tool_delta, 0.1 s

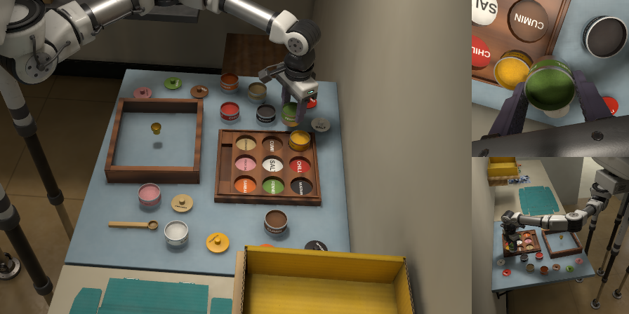R 164 930 974, 0 100 0, -50 0 86, 51. Base. Camera 1026, 2 75 66, 100 -2 0

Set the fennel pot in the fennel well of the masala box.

R538463495500500500490 B500500500
